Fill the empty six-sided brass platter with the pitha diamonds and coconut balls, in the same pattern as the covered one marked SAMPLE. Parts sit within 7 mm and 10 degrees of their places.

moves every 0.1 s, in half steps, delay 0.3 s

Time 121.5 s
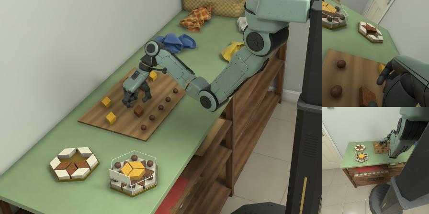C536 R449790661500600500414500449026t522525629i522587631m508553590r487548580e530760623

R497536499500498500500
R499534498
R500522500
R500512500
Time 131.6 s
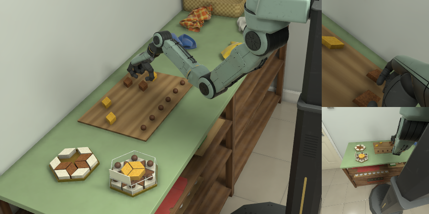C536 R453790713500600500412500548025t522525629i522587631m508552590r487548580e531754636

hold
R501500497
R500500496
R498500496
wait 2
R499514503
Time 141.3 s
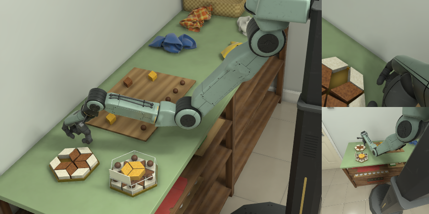C536 R392791609499600500415499553026t523525629i522587630m508552589r487548579e504752589

R536498601
R536500601
R536500601502500499500
R538500600
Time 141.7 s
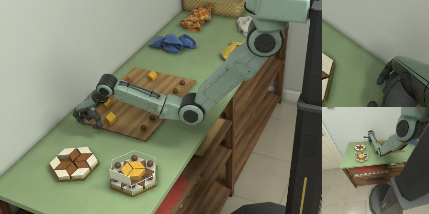C536 R400790631500600500415500552026t523525629i522587630m508552589r487548579e509755599

R538498600500498500500
R536498601
R536500601
R535500599
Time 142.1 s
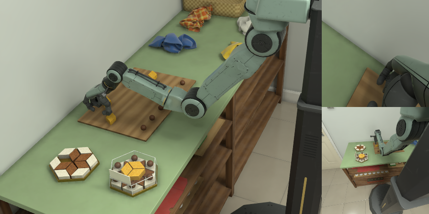C536 R408790654500600500414500551026t523525629i522587630m508552589r487548579e512755609

R535498599502498499500
R536498601
R538498600
R537498598501498502500
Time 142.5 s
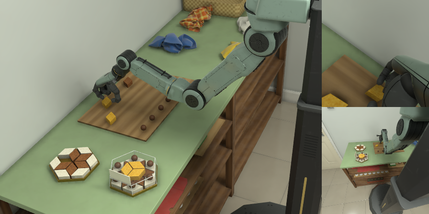C536 R416790676500600500414500551026t523525629i522587630m508552589r487548579e515753620

R535500599
R535498599
R532498589500500500500
R527498576
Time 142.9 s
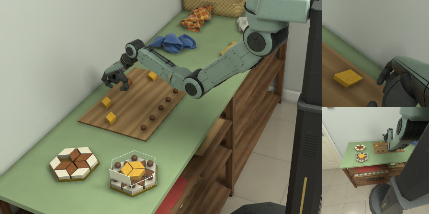C536 R423790696501600500413501549026t523525629i522588630m508552589r487548579e516747632

R521498557
R515500537503498501500
R507500517
R502500504
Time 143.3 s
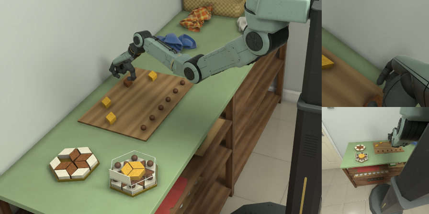C536 R431790719500600499412501548026t523525629i522588630m508552589r487548579e517737644

hold
hold
R497514499500502500500
R497528499500504500500
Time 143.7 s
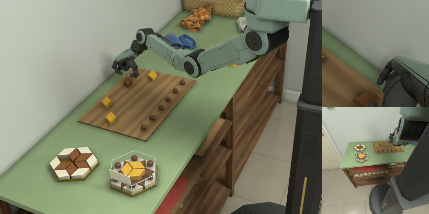C536 R433790724500600500412500548026t523525629i522588630m508552589r487548579e517734647

R500534500
R499534498
R499524498
R500512500
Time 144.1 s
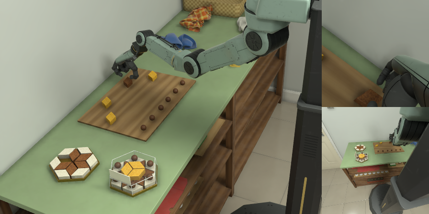C536 R433793724500600500413500549026t523525629i522588630m508552589r487548579e517734647

hold
hold
hold
hold
